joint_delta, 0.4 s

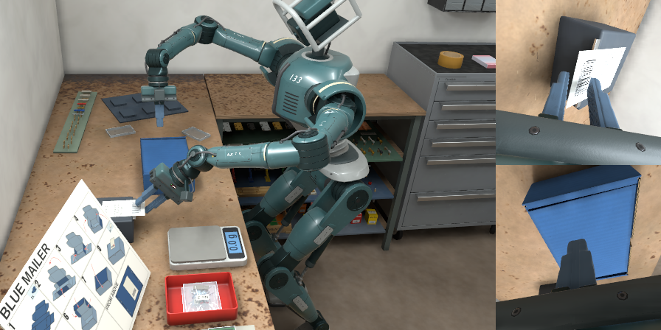R joints 109 30 -108 84 117 -70 -37, 525 -83 149, 3 30 -95, -100 7 0, 0. L joints 100 55 -116 97 53 -37 -31, 625 285 84, 73 -10 -67, 67 -8 74, 24. Torso joints 315. Base. Camera 749 1499 913, -28 -82 -50, -96 29 6

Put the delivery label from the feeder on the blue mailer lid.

R499499500497500499499501 L505501502504499489502476 B500500500
